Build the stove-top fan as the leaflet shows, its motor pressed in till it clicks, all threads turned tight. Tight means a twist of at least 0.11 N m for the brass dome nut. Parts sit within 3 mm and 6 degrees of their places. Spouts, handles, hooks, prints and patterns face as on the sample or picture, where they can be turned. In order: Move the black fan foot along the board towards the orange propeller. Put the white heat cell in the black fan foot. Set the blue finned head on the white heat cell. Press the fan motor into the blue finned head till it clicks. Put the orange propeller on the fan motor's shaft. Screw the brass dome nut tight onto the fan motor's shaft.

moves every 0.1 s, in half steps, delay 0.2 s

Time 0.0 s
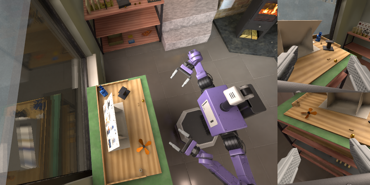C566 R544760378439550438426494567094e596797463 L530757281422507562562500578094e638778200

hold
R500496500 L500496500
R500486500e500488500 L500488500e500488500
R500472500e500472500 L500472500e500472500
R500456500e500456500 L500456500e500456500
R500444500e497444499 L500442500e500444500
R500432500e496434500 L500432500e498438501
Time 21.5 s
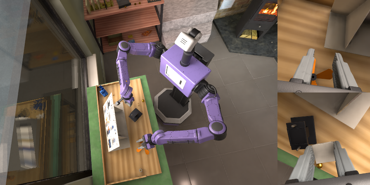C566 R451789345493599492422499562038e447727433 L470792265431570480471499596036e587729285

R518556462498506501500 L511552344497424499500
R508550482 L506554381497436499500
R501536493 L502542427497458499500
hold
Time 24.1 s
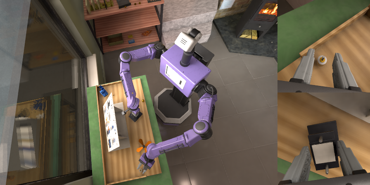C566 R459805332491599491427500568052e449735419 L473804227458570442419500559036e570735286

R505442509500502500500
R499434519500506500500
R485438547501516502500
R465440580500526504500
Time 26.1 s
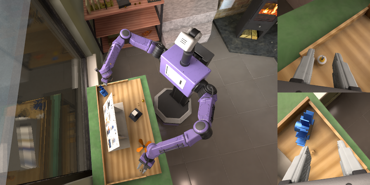C566 R398787399476596515540496591052e447730469 L473803228458569442419500559036e570735286

R462546457501546511500
hold
R494512490499510503500
hold
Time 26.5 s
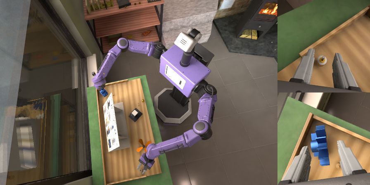C566 R386795392477594525572499570052e443733450 L473804227458570442419500559036e570735286

hold
R500500500
R500504500
R496526505
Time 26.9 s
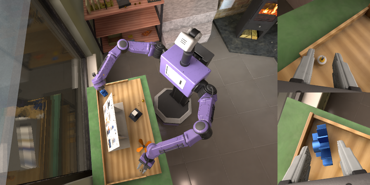C566 R386796391477594525574499568052e443733448 L473804227458570442419500559036e570735286

R492552507
R490568510
R491566508
R494546506499498503500
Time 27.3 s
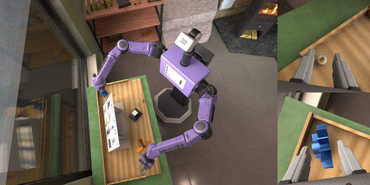C566 R386798392477594525573499568052e443735448 L473804227458570442419500559036e570735286

hold
hold
R500500500500500500500
R500500500
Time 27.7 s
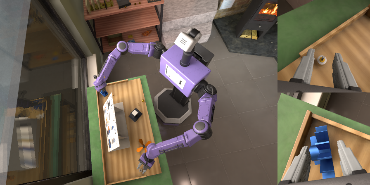C566 R384807393476594525573500568052e442739448 L473804227458570442419500559036e570735286

R500500500500500500460
R500500500500500500460
R500500500500500500466
R500498500e499506503
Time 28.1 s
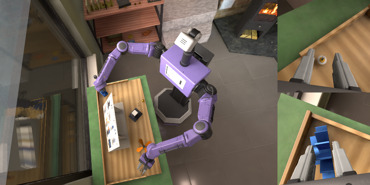C566 R384807393477594525573500568023e442739448 L473804227458570442419500559036e570735286

hold
hold
hold
hold
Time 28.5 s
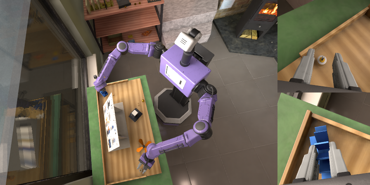C566 R384807393477594525573500568023e442739448 L473804227458570442419500559036e570735286

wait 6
R509476508500492500500
R523452517500482500500
R556426526500464500500
R593412530500446500500
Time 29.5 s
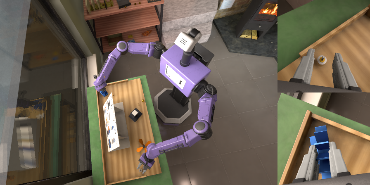C566 R385806393476594525572500569023e442739449 L473804227458570442419500559036e570735286

R626410523500430500500
R647412508500422500500
R659420484500416500500
R661428459502414499500
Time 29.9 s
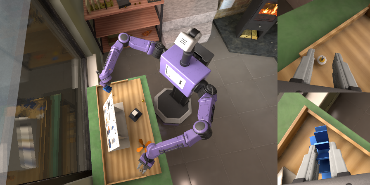C566 R398793397470594517550501587023e445734463 L473804227458570442419500559036e569735286

R653436429502414499500
R645444406502416499500
R633450381500418500500
R622458366500422500500
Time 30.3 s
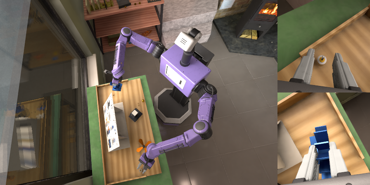C566 R422782391465594502507500600023e449730473 L473804227458570442419500559036e570735286

R610466350500426500500
R601472342499430498500
R594480334499434498500e496478364
R586488332499436498500
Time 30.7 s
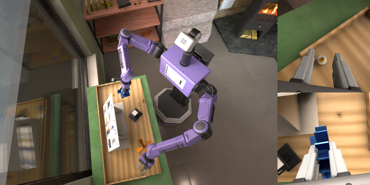C566 R440776371467594489467499594023e448723462 L473804227458570442419500559036e570735286

R575504340497442499500
R562518359497448499500
R541532394497460499500
R525538431497472499500
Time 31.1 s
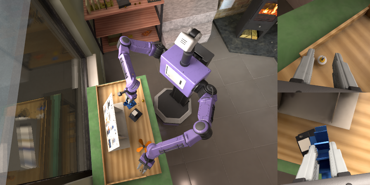C566 R451774349472594480441499581023e448720441 L473804227458570442419500559036e570735286

R512530464
R505518484
R502506495500498500500
hold
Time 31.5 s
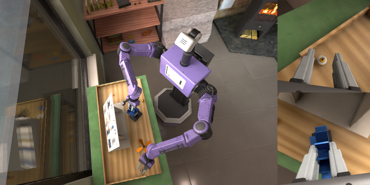C566 R456780335476594475427500569023e449723430 L473804227458570442419500559036e570735286

R502500499
hold
L499504498
R500504500500498500500 L492524493
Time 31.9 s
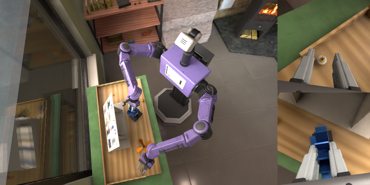C566 R456780334476594475427500569023e449723429 L473804227458570442419500559036e570735286

R502508499 L485546486
R502512499 L482560480
R502512499 L483558482
R500512500 L489540488
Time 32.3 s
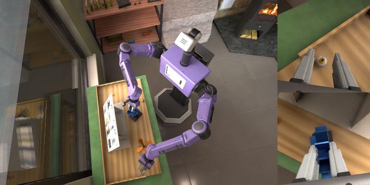C566 R456781334477594475427500568023e449724429 L472807226458570442419500559036e568737286

R501510502 L494520494
R501508502
hold
hold
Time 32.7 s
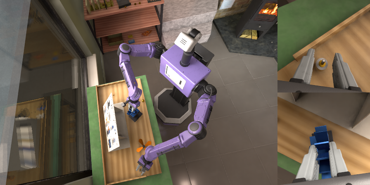C566 R456783334477594475427500568023e449724429 L470814224458570442419500559036e564742287

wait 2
R501506502
R501512502
R501518502
R500514500
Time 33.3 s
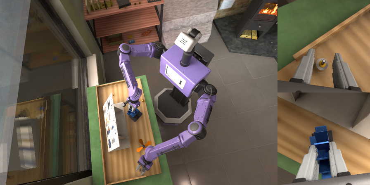C566 R456784334477594475427500568023e448725429 L470814224458570442419500559036e564742287

R500510500
hold
hold
L501500502500500500464
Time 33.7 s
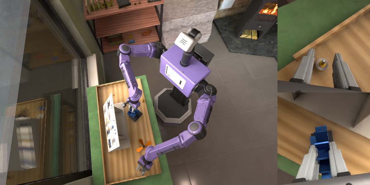C566 R456786334477594475427500568023e448726429 L470814224458570442419500559036e564742287

hold
L500500500
hold
hold
